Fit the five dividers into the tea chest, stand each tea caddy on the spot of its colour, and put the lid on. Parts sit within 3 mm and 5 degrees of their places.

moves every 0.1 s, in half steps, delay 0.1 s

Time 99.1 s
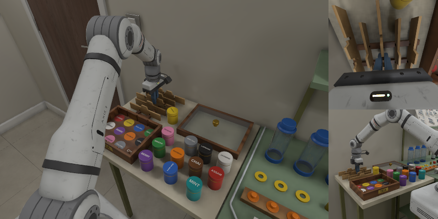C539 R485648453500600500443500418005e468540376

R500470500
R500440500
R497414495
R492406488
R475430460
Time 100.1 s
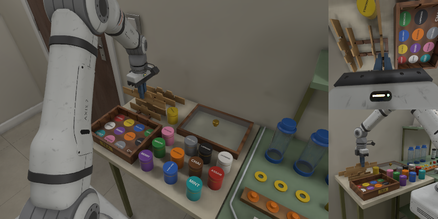C539 R473627433501600500442501418005e461519358

R443498409498500500500
R443498409
R446500414498500500500
R449500418498500500500
R455502428498500500500
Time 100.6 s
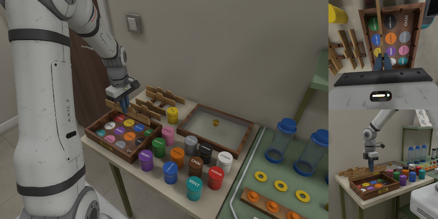C539 R457627410502600499443501418005e453507342

R463508440498500500500
R475522460
R486534479498500500500
R496536491
R500528498
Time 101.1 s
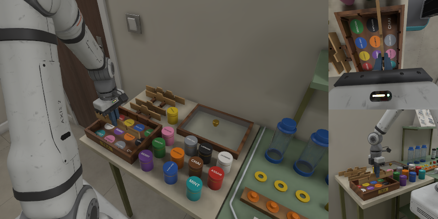C539 R450633398503600498442500418005e450504337

hold
R500504500
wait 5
R500502500
R500506502
R500510502
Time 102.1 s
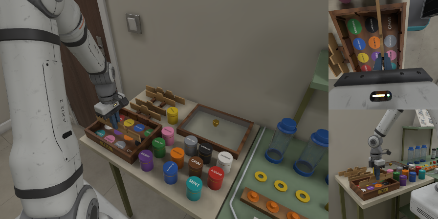C539 R450636398503600498443500418005e450506339

R500510502502498498500
R498508500
R498506500500500500500
R498506502
R500508502502500502500
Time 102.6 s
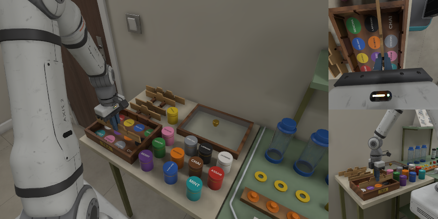C539 R450638398503600499443501418005e449506341

R500510500504500503500
R500510498504500503500
R500514498503500505500
R502514498
R500514498
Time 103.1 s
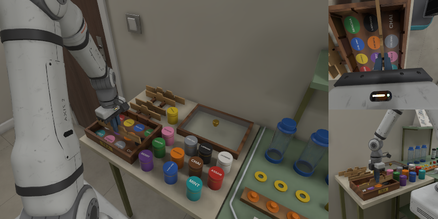C539 R450640399502600500443501418005e450507342

R500514500499500504500
R500514498
R500514498
R500500500500500500500
R500500500500500502500
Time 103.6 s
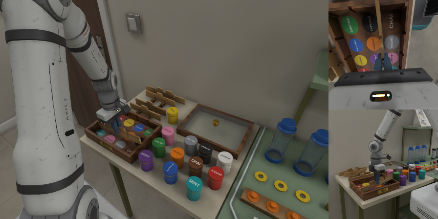C539 R450643399501600499443500418005e450508345

hold
hold
hold
hold
R500478498
R500458498500500498500
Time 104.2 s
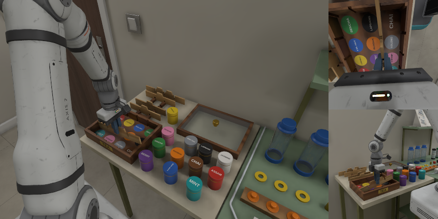C539 R450643399501600499443499418005e450508344

R500454498
R498464498
R500480500
hold
hold
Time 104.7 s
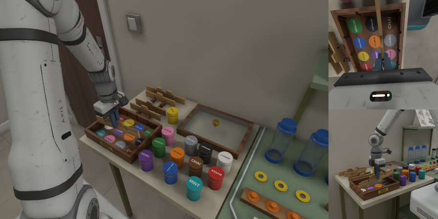C539 R450633398501600499443500418005e450504337

hold
R500500500500502498500
hold
R500500500500500500500
R500500498
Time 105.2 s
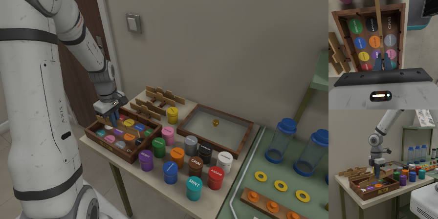C539 R450633398502600499442501418005e450505337

hold
hold
R498500500503500505500
R498500500504500509500
R500502500506500511500
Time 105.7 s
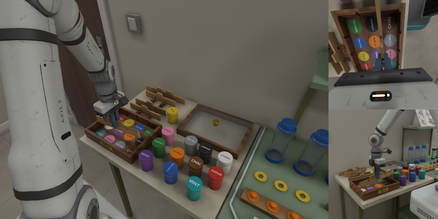C539 R450634398501600500443500418005e450504337

R500504502508498512500
R500508502507500507500
R500510500505500505500
hold
R500502500
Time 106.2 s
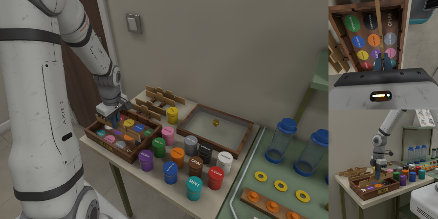C539 R450635398493600505443500418005e452504337

hold
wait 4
R500502500
R498506502
R498510502
R500510502
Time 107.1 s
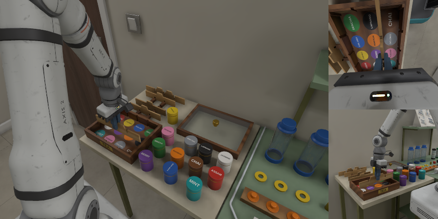C539 R450636398492600506443500418005e452505337

R500508500
R500508500
R498510500498502498500
R498512500500502500500
R500510500502500502500
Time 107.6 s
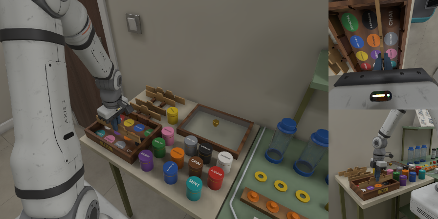C539 R449638399492599506443500418005e452505339

R500510500502500502500
R500512498502500502500
R500512498502500502500
R500510498
R500510498500500502500
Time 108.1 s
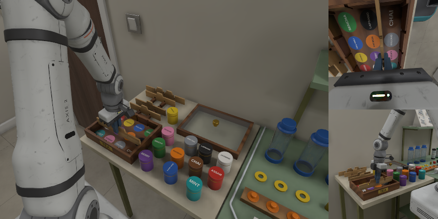C539 R449641399490599508443501418005e453506341

R500510498
R500512498498500502500
R498512500
R498512500
R498512498
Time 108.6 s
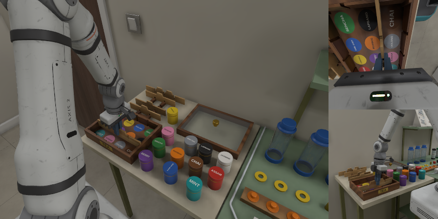C539 R450644399489599507443500418005e453508344

R500510498
R500510498
hold
hold
R498500500500500500519
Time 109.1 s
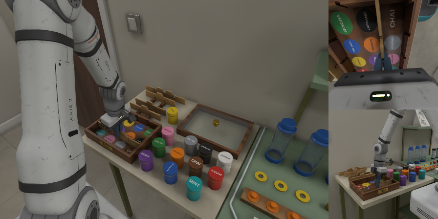C539 R450647398489599507443499418005e453509346

hold
hold
hold
hold
hold
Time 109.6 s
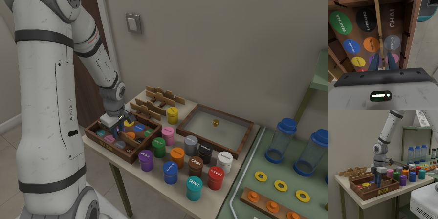C539 R449647398489599507443499418024e453509346

hold
R502480498
R507450497
R520434512
R536440542500500498500
R548464573499500496500
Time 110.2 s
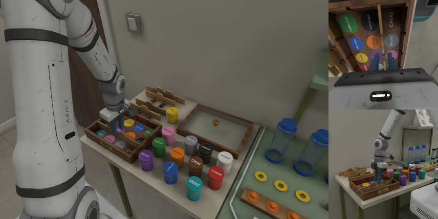C539 R451638399489599507443500418024e454506340

R557486589499500496500
R560498596499500496500
R562500598499500494500
R560500598499500494500
R560500598499500494500
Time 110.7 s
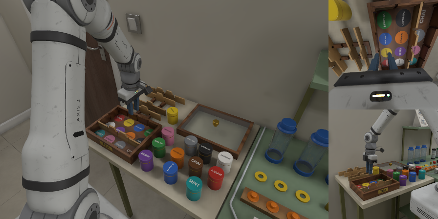C539 R466634422493600506443501418024e459512350

R560502596499500494500
R560502596501502494500
R560500598501500494500
R560500598501500494500
R558500595499500494500
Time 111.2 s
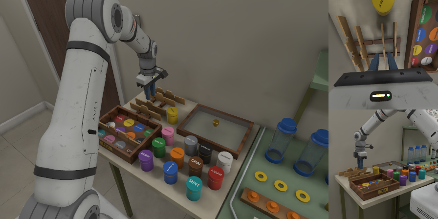C539 R483634447498600505442503418024e466527366

R555500591
R545506572501500496500
R531516547
R513514525503500496500
R504506509
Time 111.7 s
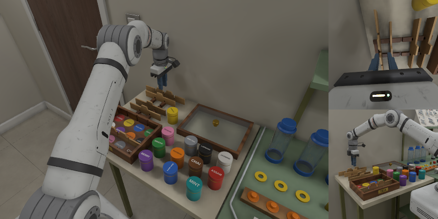C539 R496636467502600504442504418024e472548379

hold
R500498500500500500500
hold
hold
hold
